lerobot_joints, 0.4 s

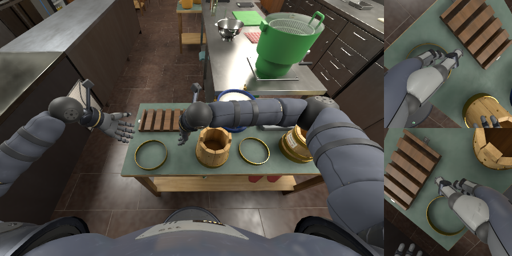R joints 73 22 -90 116 -129 69 8, 453 98 1066, 23 87 -44, 25 -49 -83, 28, tips 67 90 86, 32 125 112, 6 139 117, -21 129 112, -45 108 98. L joints 16 61 -19 121 76 -73 120, 460 219 1066, 13 -89 -44, -31 -46 83, 32, tips 69 -88 87, 32 -130 109, 6 -139 116, -21 -131 110, -46 -111 96. Torso joints 827. Base. Head 0 55. Camera 122 0 1527, 58 0 -82, 0 -100 0
{"right_j1.pos": 73.4, "right_j2.pos": 21.9, "right_j3.pos": -90.5, "right_j4.pos": 115.8, "right_j5.pos": -129.3, "right_j6.pos": 68.8, "right_j7.pos": 8.5, "right_grip.pos": 29, "right_thumb_x.pos": 66.8, "right_thumb_y.pos": 89.7, "right_thumb_z.pos": 85.9, "right_index_x.pos": 31.5, "right_index_y.pos": 125.5, "right_index_z.pos": 112.1, "right_middle_x.pos": 5.7, "right_middle_y.pos": 139.0, "right_middle_z.pos": 116.7, "right_ring_x.pos": -20.8, "right_ring_y.pos": 128.5, "right_ring_z.pos": 112.0, "right_little_x.pos": -44.7, "right_little_y.pos": 107.8, "right_little_z.pos": 97.7, "left_j1.pos": 16.1, "left_j2.pos": 61.1, "left_j3.pos": -19.1, "left_j4.pos": 120.6, "left_j5.pos": 75.8, "left_j6.pos": -73.5, "left_j7.pos": 120.2, "left_grip.pos": 33, "left_thumb_x.pos": 69.0, "left_thumb_y.pos": -87.7, "left_thumb_z.pos": 86.8, "left_index_x.pos": 32.3, "left_index_y.pos": -130.1, "left_index_z.pos": 108.8, "left_middle_x.pos": 5.7, "left_middle_y.pos": -138.8, "left_middle_z.pos": 115.7, "left_ring_x.pos": -21.0, "left_ring_y.pos": -131.1, "left_ring_z.pos": 110.4, "left_little_x.pos": -46.1, "left_little_y.pos": -110.6, "left_little_z.pos": 95.6, "t1.pos": 826.7, "forward.pos": 0.0, "left.pos": 0.0, "turn_left.pos": 0.0, "pan.pos": -0.1, "tilt.pos": 54.9}

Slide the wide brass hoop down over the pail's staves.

{"right_j1.pos": 64.4, "right_j2.pos": 10.0, "right_j3.pos": -96.2, "right_j4.pos": 101.3, "right_j5.pos": -140.2, "right_j6.pos": 63.5, "right_j7.pos": 10.5, "right_grip.pos": 33, "right_thumb_x.pos": 68.9, "right_thumb_y.pos": 87.7, "right_thumb_z.pos": 86.7, "right_index_x.pos": 32.3, "right_index_y.pos": 129.8, "right_index_z.pos": 109.0, "right_middle_x.pos": 5.7, "right_middle_y.pos": 141.7, "right_middle_z.pos": 113.5, "right_ring_x.pos": -20.6, "right_ring_y.pos": 131.1, "right_ring_z.pos": 110.2, "right_little_x.pos": -46.3, "right_little_y.pos": 110.3, "right_little_z.pos": 95.8, "left_j1.pos": 1.7, "left_j2.pos": 63.2, "left_j3.pos": -16.6, "left_j4.pos": 110.9, "left_j5.pos": 77.1, "left_j6.pos": -60.5, "left_j7.pos": 105.4, "left_grip.pos": 32, "left_thumb_x.pos": 69.2, "left_thumb_y.pos": -87.4, "left_thumb_z.pos": 86.6, "left_index_x.pos": 32.3, "left_index_y.pos": -130.0, "left_index_z.pos": 108.9, "left_middle_x.pos": 6.0, "left_middle_y.pos": -138.5, "left_middle_z.pos": 115.8, "left_ring_x.pos": -21.1, "left_ring_y.pos": -131.1, "left_ring_z.pos": 110.4, "left_little_x.pos": -46.1, "left_little_y.pos": -110.6, "left_little_z.pos": 95.6, "t1.pos": 826.6, "forward.pos": 0.0, "left.pos": 0.0, "turn_left.pos": 0.0, "pan.pos": -0.1, "tilt.pos": 54.9}
